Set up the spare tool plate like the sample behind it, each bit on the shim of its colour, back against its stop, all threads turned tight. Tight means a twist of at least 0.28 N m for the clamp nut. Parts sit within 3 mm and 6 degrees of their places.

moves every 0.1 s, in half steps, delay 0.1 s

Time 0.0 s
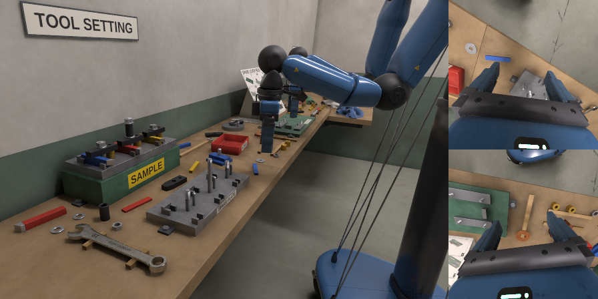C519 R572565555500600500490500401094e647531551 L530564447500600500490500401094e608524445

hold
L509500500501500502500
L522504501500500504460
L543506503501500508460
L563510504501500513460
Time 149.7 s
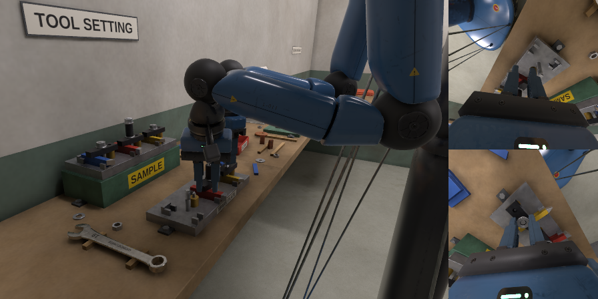C519 R502574439500600500555500417024e579524458 L491570390501598521400500503022e568523360

R500510500
R501510501
R503510500
R501506499
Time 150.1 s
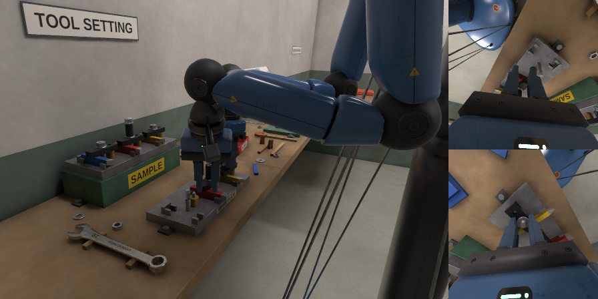C519 R503577439500600500555500417024e580524458 L491570390501598521400500503022e568523360

hold
hold
R500500500500500500510
R500500500500500500509
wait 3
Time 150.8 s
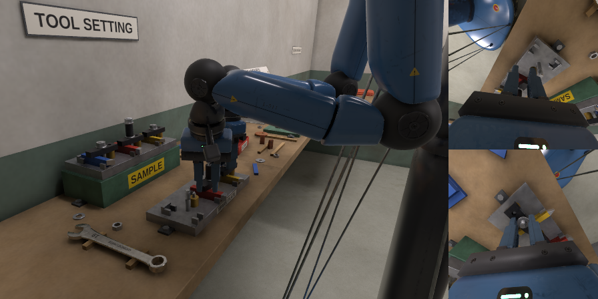C519 R503577439500600500555500417028e580524458 L491570390501598521400500503022e568523360

hold
hold
hold
R500486500
R500470500
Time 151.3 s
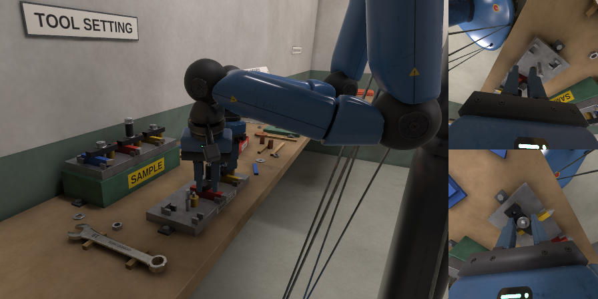C519 R503577439500600500555500417033e580524458 L491570390501598521400500503022e568523360

R500448500
R499434504500498500500 L501498501
R497440523500496500500 L503488506
R493458547500494500500 L507480516
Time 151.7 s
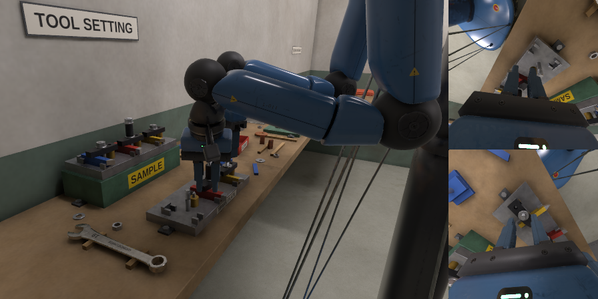C519 R503567439500600500556500417033e579524458 L491570390501598521400500503022e568523360

R487482578500490500500 L520478543
R484500603500488500500 L532482572
R482512616500484500500 L543492595
R482514619500482500500 L548502608
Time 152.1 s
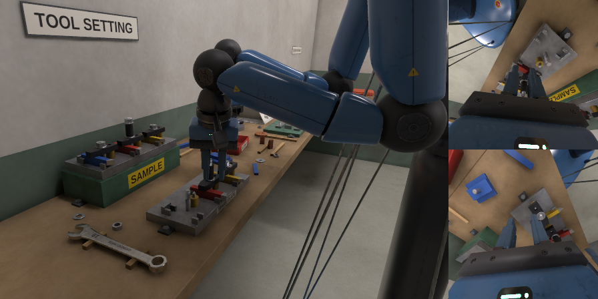C519 R500562455500600500562500421033e577524461 L496566399501598521400500503022e568523356

R482516622501480499500 L550508613
R481516620503480500500 L550510613
R480516619501480501500 L550512613
R481516620501480501500 L552512612
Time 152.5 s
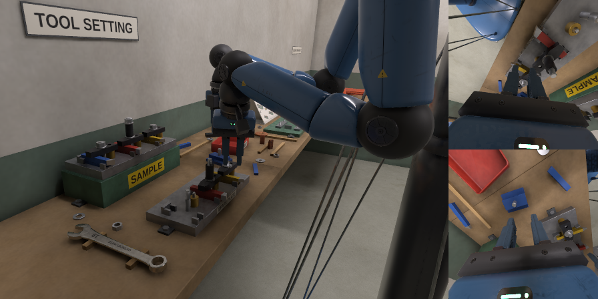C519 R496565481500600499572499431033e573523466 L507567423500598520400499503022e558524352

R482516622503478500500 L550514613
R482516622503480500500 L550516613
R481516620500482500500 L549518606
R481516617500482500500 L543522595
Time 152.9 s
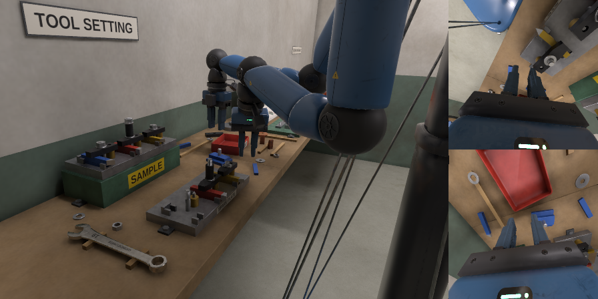C519 R492568508500600500582500443033e565519475 L518570447500598520400499503022e548525362

R481518612503484500500 L532530575
R483522599503486500500 L522534551
R488532571501490501500 L511530526
R493540544501494501500 L503522508
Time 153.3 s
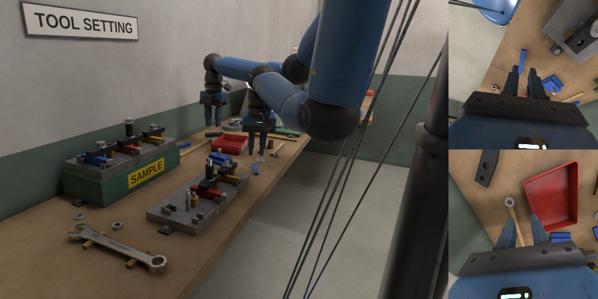C519 R489573532501600499588499453033e555512488 L525577464500598520400500503022e545525374

R497534520 L501512499
R499522504
R500512500
hold
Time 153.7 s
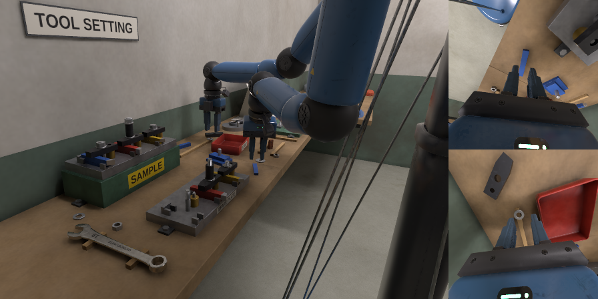C519 R488580538500600499590499456033e552509492 L526580465501598521400500503022e545525375

R500500500
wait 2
L500500500
L500502500
L500512500
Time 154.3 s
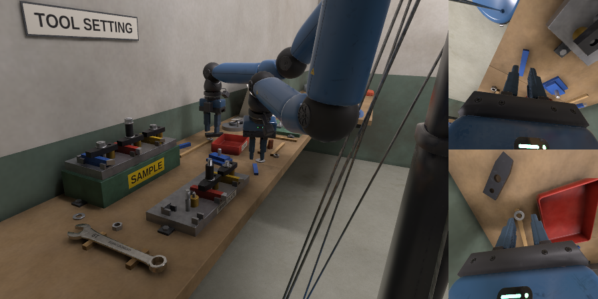C519 R488580538500600500590500456033e552509492 L526580465501598521400500503022e545525375

L501524501
L501538501
L499546501
L500538500
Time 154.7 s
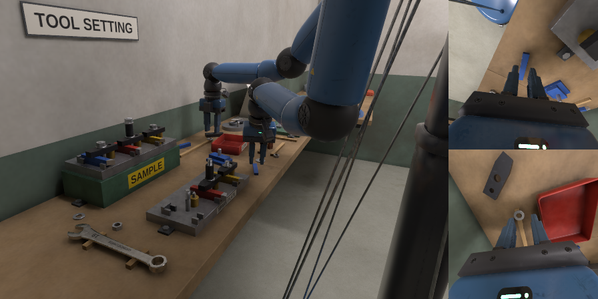C519 R488580538500600500590500456033e552509492 L526585465501598521400500503022e545525375

L500522500
L500510500
hold
hold
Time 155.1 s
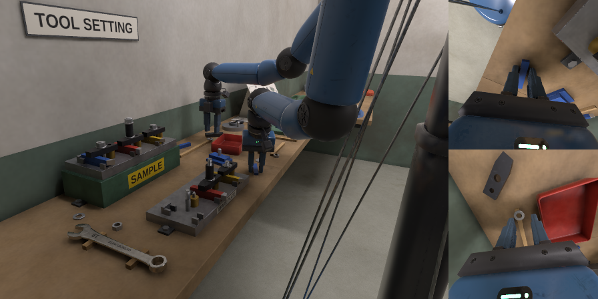C519 R488580538500600500590500456033e552509492 L526591465501598521400500503022e544525375

L501498499500500500487
hold
L500500500
hold
hold
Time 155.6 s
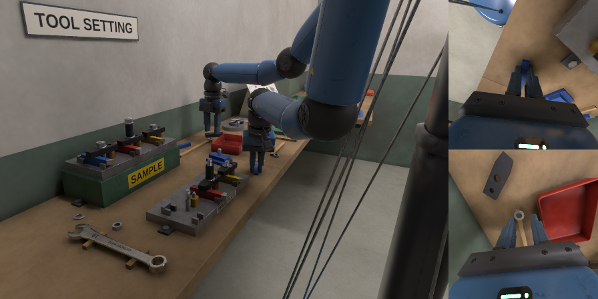C519 R488580538500600500590500456033e552509492 L526591465501598521400500503014e544525375

hold
L500500500500500500495
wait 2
R496510501 L500486500
R493522504 L499470499
R490530504 L496446496500498500500
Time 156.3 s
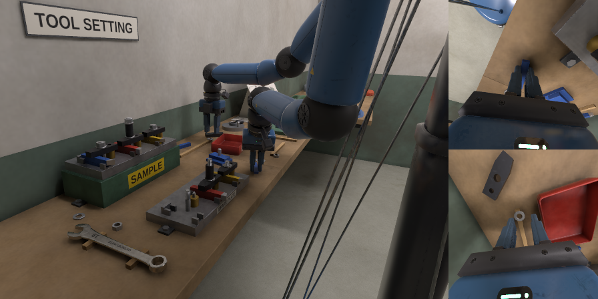C519 R487582538500600500590500456033e552509492 L526589465501598521400500503013e544525375

R490532504 L490428487500494500500
R493526504 L468428462500484500500
R497518503501500501487 L444436435500474500500
R500508500 L428442419500466500500
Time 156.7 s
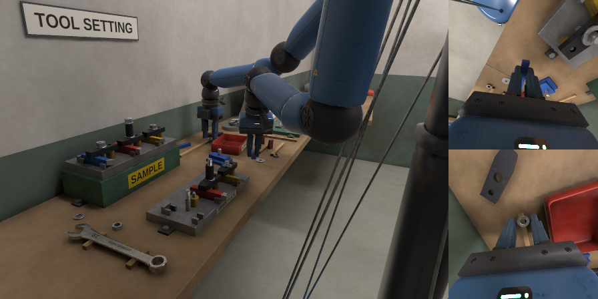C519 R486589539500600500590500456033e548505495 L521574459499598521400500495013e545525372

L423450411499460501500
L423458405499454501500
L427462401499452501500
R500500500500500500492 L431466396499450499500
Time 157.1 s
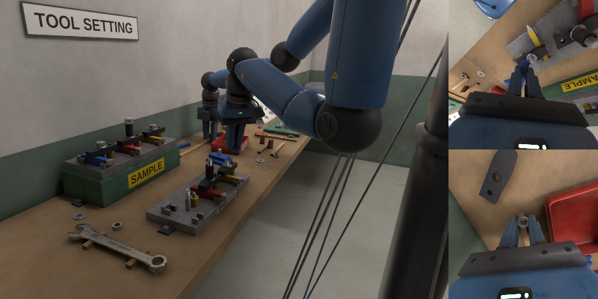C519 R486589539500600500590500456025e548505495 L504564439493598520407500464013e548525363

L437474391499448499500
L444482384499448501500
R500500500500500500504 L451488380499450501500
L458494378499454501500
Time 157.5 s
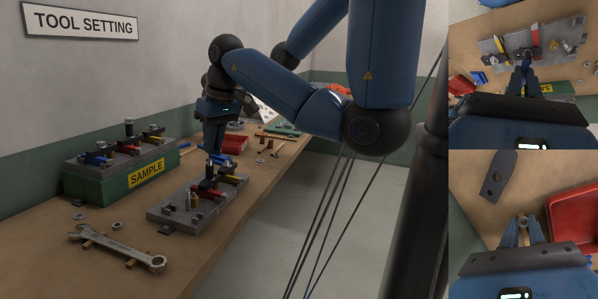C519 R486589539500600500590500456024e548505495 L491558415486598516426501432013e556525357

L462500380499458501500
L468512391497464500500
L475524409497470500500
L485548442499482501500
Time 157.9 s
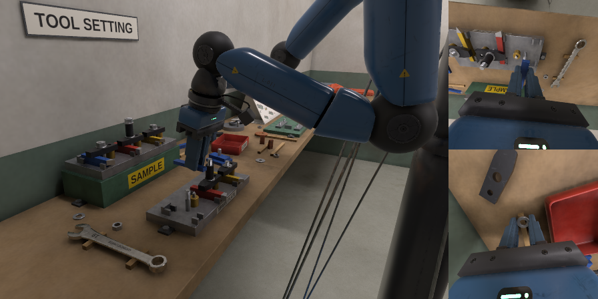C519 R486589539500600500590500456025e548505495 L483559391483598511449501414013e565523358

L492568472499490501500
L497574489
L500568497
L500548500500498500500
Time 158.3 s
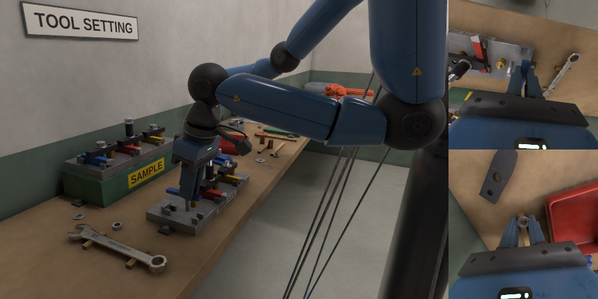C519 R486589539500600500590500456025e548505495 L482574385482598509455500411013e569522359

L500528500
L500512500
hold
hold
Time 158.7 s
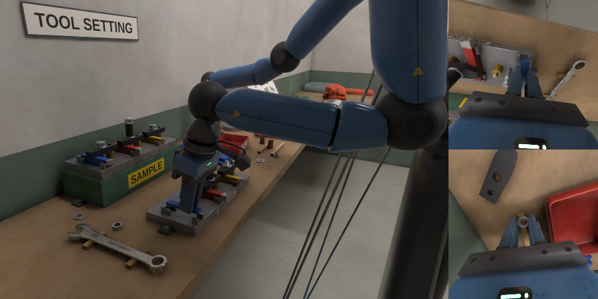C519 R486589539500600500590500456025e548505495 L482579385482598509456500410013e570522359

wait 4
R500486500
R500472500
R501452496
R504438487
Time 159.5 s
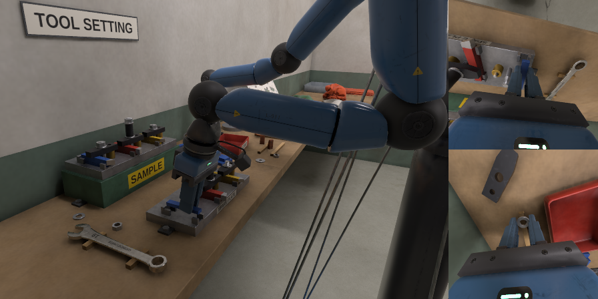C519 R485586539500600500590501456025e549506494 L482579385482598509456500410013e570522359

R509440458
R516452425
R522468400
R523480384
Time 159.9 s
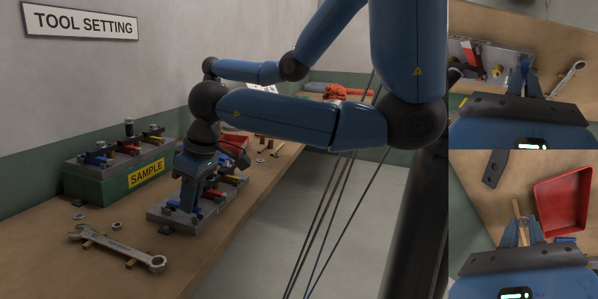C519 R487574530499600501590501456025e555512487 L482579385482598509456500410013e570522359

R526484379
R526484379
R525486380
R525486380
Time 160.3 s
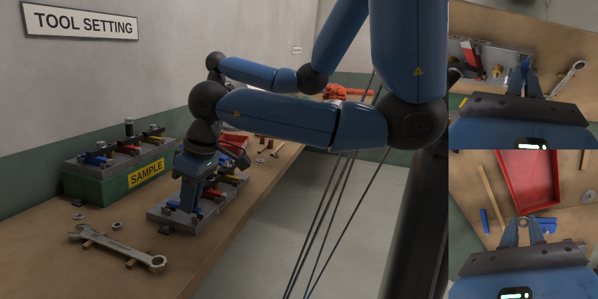C519 R492570505499600501590501456025e566520474 L482579385482598509456500410013e570522359

R525486380
R525484380
R525484380
R526486381
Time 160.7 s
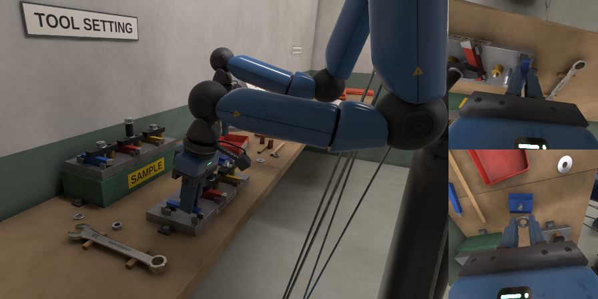C519 R497566479499600501590501456025e575523465 L482579385482598509456500410013e570522359

R523486387
R522486397
R517488412
R514492432
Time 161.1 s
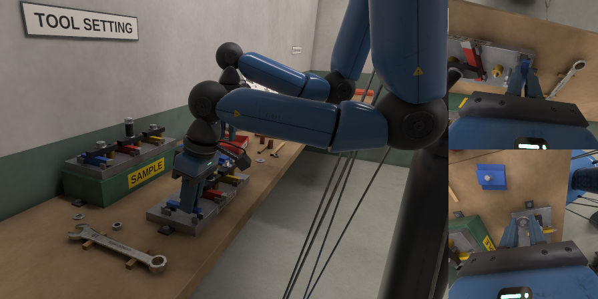C519 R502563455499600501590501456025e580524461 L482579385482598509456500410013e570522359

R509496455
R506498472
hold
hold
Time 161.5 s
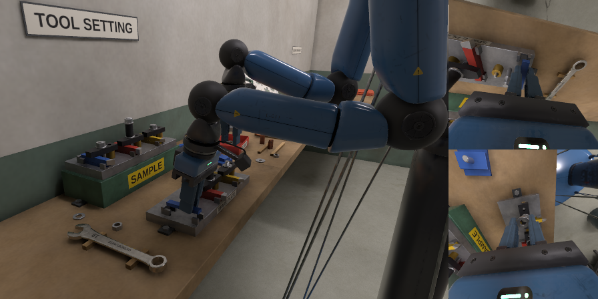C519 R505562444500600500590500456025e580524459 L482579385482598509456500410013e570522359

hold
hold
L500500500
L500504503
R501498499 L499506507
